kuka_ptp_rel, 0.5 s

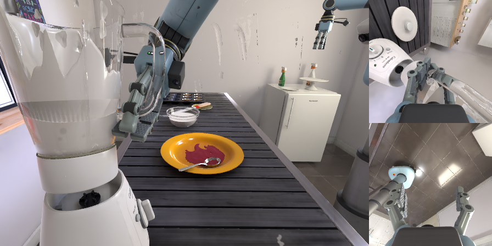R joints 1 105 93 105 -90 3, 370 -584 375, 0 0 -100, 0 -100 0, 104. L joints -41 115 93 69 -90 -120, 285 732 272, -44 73 -53, -38 38 84, 1. Torso joints 605. Camera 68 848 374, 65 -66 -36, -71 -71 1

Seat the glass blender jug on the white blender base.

R: PTP_REL {A1 -0.04, A2 0.05, A3 0.00, A4 0.04, A5 0.04, A6 0.00}
L: PTP_REL {A1 2.10, A2 -0.03, A3 -2.56, A4 6.10, A5 3.11, A6 2.09}
L: GRIP(0.0)
